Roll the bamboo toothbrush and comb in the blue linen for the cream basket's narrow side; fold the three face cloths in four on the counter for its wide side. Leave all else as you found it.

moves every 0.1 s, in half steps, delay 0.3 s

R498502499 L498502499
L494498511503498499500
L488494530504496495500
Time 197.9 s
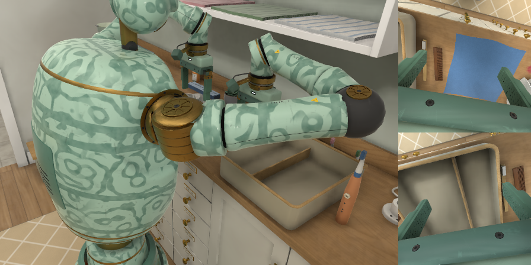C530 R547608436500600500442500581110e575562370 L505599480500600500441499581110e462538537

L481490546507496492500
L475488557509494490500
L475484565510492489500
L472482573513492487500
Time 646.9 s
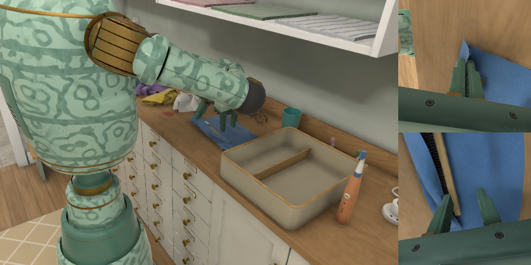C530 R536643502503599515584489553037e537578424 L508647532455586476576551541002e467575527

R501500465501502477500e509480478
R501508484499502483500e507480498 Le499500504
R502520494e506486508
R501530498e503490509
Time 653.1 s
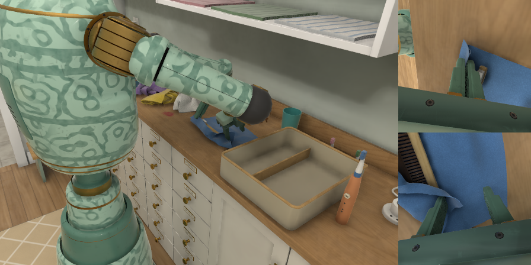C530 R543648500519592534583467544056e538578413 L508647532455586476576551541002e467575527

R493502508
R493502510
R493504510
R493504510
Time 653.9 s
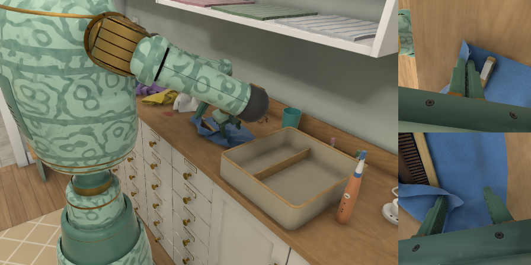C530 R540648504519592534583467544056e537579417 L508647532455586476576550541002e467575527

R493504510
R493504508
R493504508
R493502510
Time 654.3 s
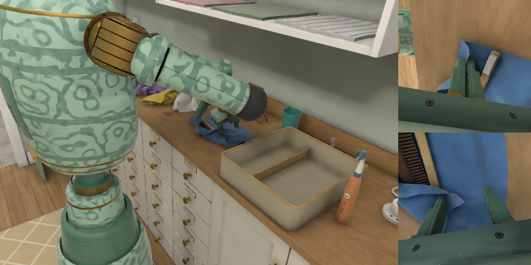C530 R538648506519592534583467545056e537579419 L508647532455586476576550541002e467575527

R493502510
R493504510
hold
hold
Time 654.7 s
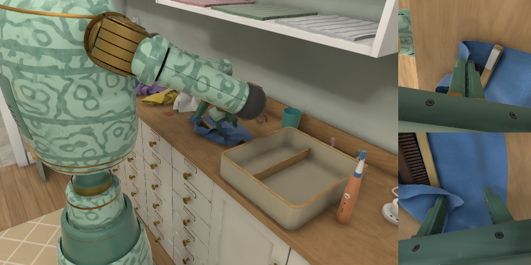C530 R537648508519592534583467544056e536580421 L508647532455586476576551541002e467575527

hold
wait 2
R502502494
R505502491
R507502490
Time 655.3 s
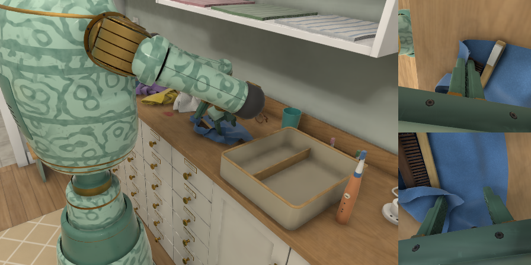C530 R536648509519592534583467544056e536580422 L508647532455586476576550541002e467575527

R507502490
R505502491
R505502491
R505502491
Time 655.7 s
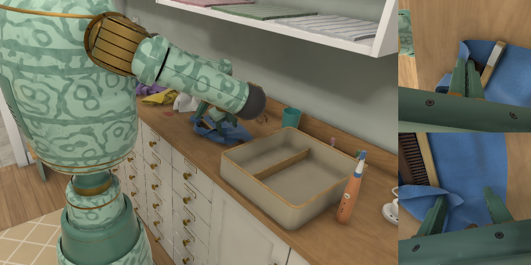C530 R537648508519592534583467544056e537580420 L508647532455586476576551541002e467575527

R506502489
R506502489
R505502491
R505502491
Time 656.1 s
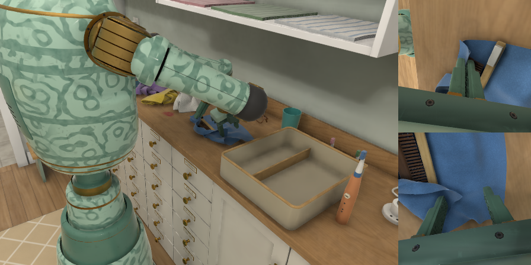C530 R539648505519592534583467544056e537579418 L508647532455586476576551541002e467575527

R507502490
R507502490
R506502489
R505502491
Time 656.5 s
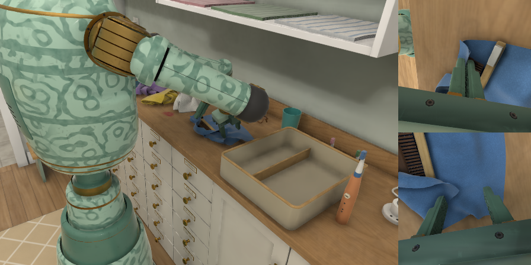C530 R540648503519592534583467544056e537579415 L508647532455586476576551541002e467575527

R505502491
R507502492
R507502490
R506500489
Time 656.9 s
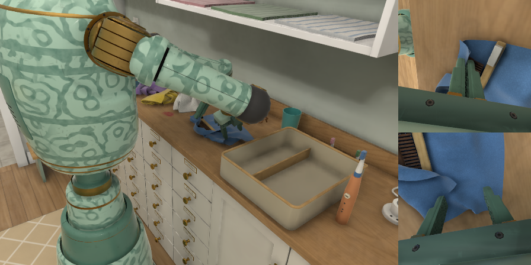C530 R541648501519592534583467544056e538579414 L508647532455586476576551541002e467575527

R505500491
R505502491
R506502489
R506502489
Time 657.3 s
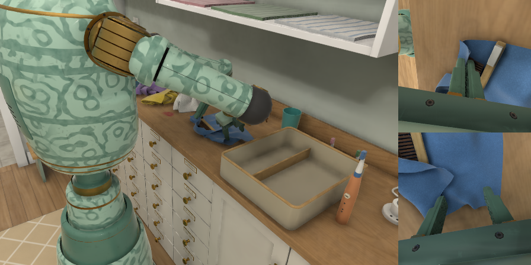C530 R543648499519592534583467544056e538578412 L508647532455586476576551541002e467575527

R507502492
R507502492
R507502490
R505502491
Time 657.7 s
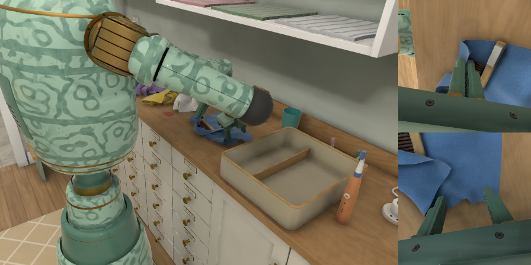C530 R544648497519592534583467544056e538578409 L508647532455586476576551541002e467575527

hold
hold
R496496499498492499497
R495492496498486499496
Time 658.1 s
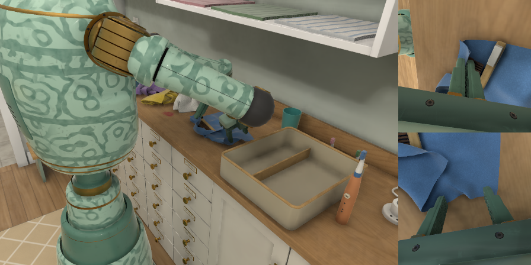C530 R546648495519592534583467544056e538578408 L508647532455586476576551541002e467575527

R493490496496484499500
R493490496496482499497
R492488498496480501500
R492488498494478500497
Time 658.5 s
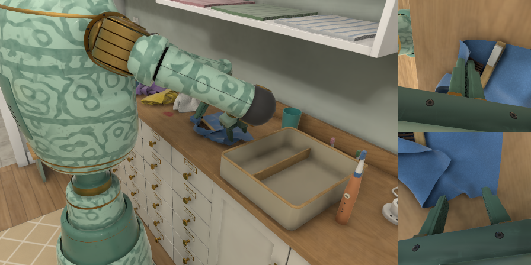C530 R545647495517592534580467550052e539576407 L508647532455586476576551541002e467575527

R493488496494476498500
R491490495494474498497
R490492497494472498500
R492494499494470500500
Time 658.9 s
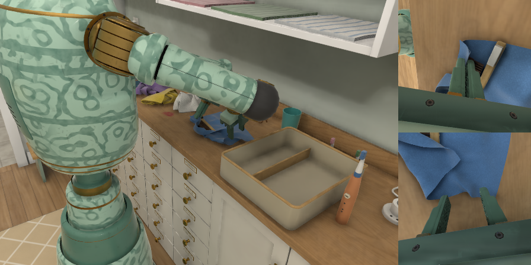C530 R543644494512594533569469565046e541572407 L508647532455586476576551541002e467575527

R491498501492468499500
R492500506492466498497
R489500507492466498500
R486498510492466498500
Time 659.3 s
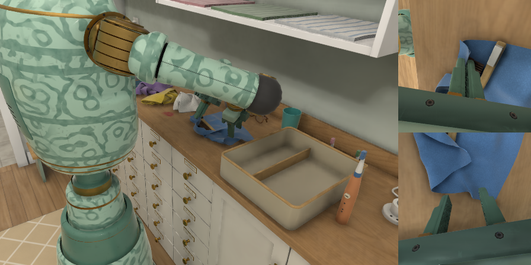C530 R541642494505595530552472581043e542569408 L508647532455586476576551541002e467575527

R483500513492466499500
R482500515492466499496
R482500515492466498500
R484500518492468498500
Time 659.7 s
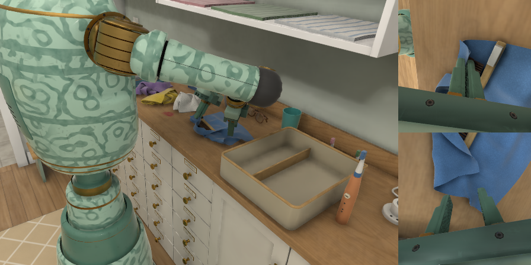C530 R539642496500597525529476593040e542567414 L508647532455586476576550541002e467575527

R484502518492472498500
R481502519494474498500
R484500518494476498500
R484500516494478498497
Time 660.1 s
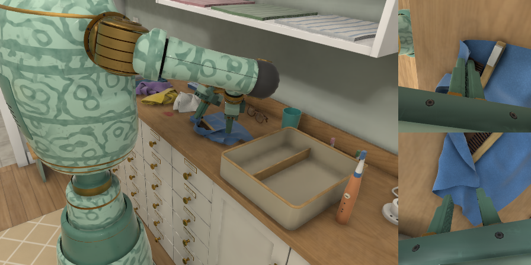C530 R535642500496598519505481598036e542565421 L508647532455586476576550541002e467575527

R487502515496480499500
R487502515496482499500
R489502513496484499500
R490502511496486499500
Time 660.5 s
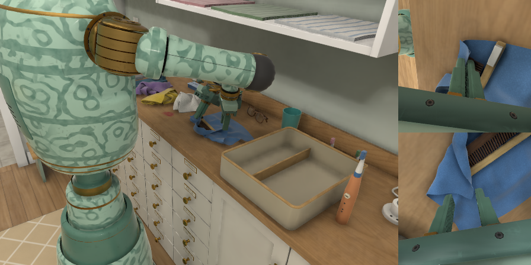C530 R532641503494599515490485598033e541564427 L508647532455586476576551541002e467575527

R491502508497490501500
hold
hold
hold
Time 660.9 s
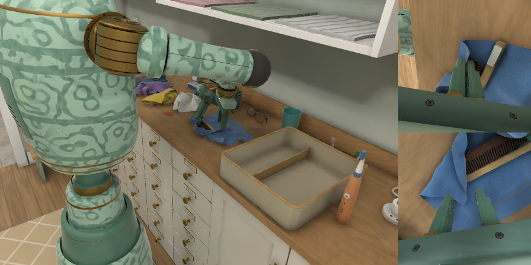C530 R530642506493599511478487597033e540563432 L508647532455586476576551541002e467575527

R501506503501500498497
R501512504501500498496
R500518506
R500520506
R501522504
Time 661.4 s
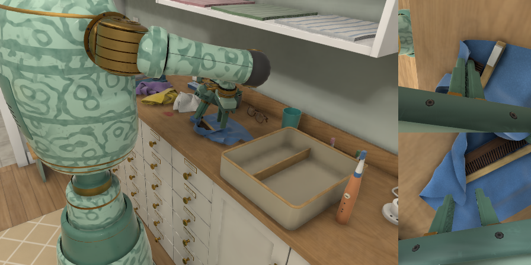C530 R530642506493599511477488597033e539563433 L508647532455586476576551541002e467575527

R500522500
R500520500
R500514500
R500508500
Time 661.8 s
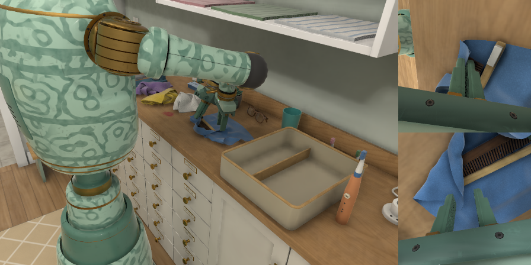C530 R530646508493599511477488597029e538566434 L508647532455586476576551541002e467575527

hold
hold
hold
R499502497500500500494
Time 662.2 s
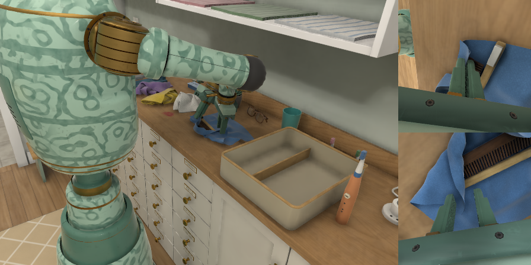C530 R531649507493599511477488597029e537567435 L508647532455586476576551541002e467575527

hold
R501502498500500500494
R501502498
R501502496500500500494
hold
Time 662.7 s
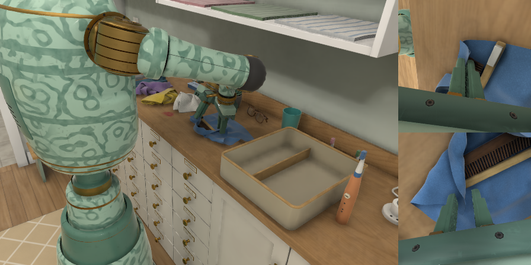C530 R530649507493599511477488597017e538567434 L508647532455586476576551541002e467575527

R499502497500500500496
R499502497
R499502497500500500497
hold
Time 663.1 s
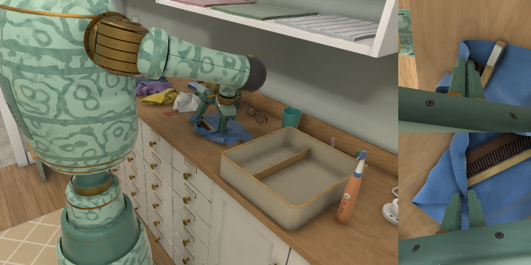C530 R531649507493599511477488597011e538567434 L508647532455586476576551541002e467575527

hold
hold
R500502500
R500502500500500500504
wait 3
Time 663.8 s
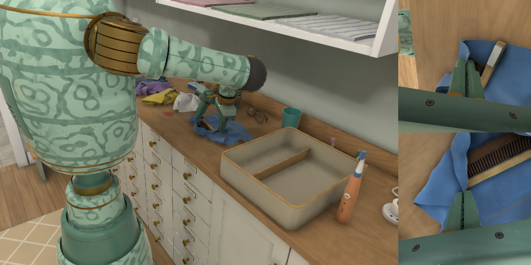C530 R531649506493599511477488597002e538567434 L508647532455586476576551541002e467575527

hold
R501500498500504500500
R501498496500510500500
R502498494498514499500
R502498494498518499500
R502498492497518501500
R502498492497520501500
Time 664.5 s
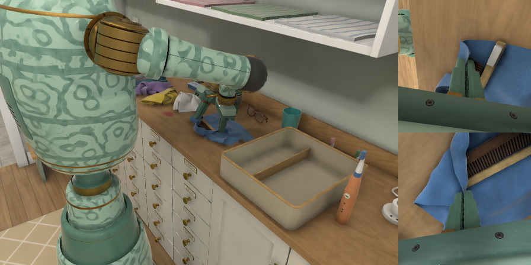C530 R531648506494599511483488598002e538567433 L508647532455586476576551541002e467575527

R502496492498522499500
R503496490498522499500
R504496489498522499500
R504498489498522499500
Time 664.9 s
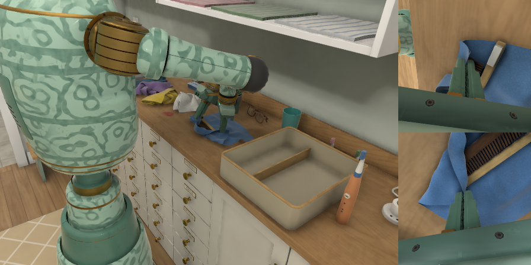C530 R532648504495599510496490599002e539567432 L508647532455586476576551541002e467575527

R502498488497522501500
R501498490497522501500
R501498490498522499500
R502498488498520499500
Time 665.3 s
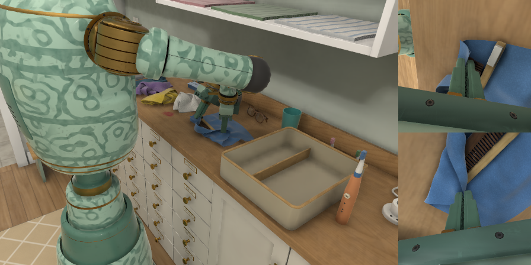C530 R533646501497600509515491598002e539566429 L508647532455586476576551541002e467575527

R504500489498520499500
R504500489496520501500
R502500488496520501500
R502498488498520499500
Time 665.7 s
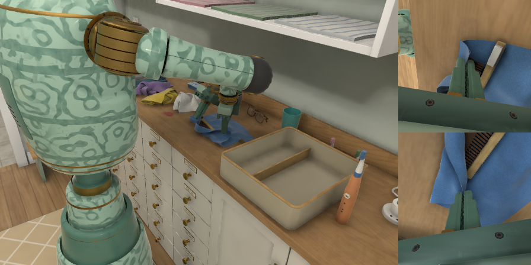C530 R533646500498600508529493595002e540566428 L508647532455586476576551541002e467575527

R502500488498518499500
R502500488498518499500
R501500490498518499500
R502500488498518499500
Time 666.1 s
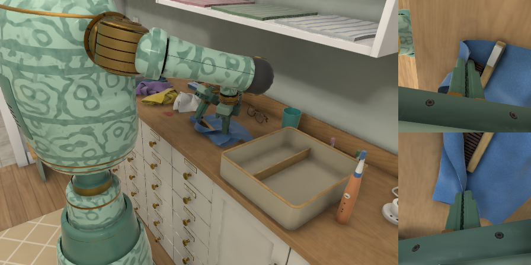C530 R534645497499600506544495589002e541566426 L508647532455586476576551541002e467575527

R502500488497516501500
R502500488499516502500
R502500488500516500500
R502500488498516499500
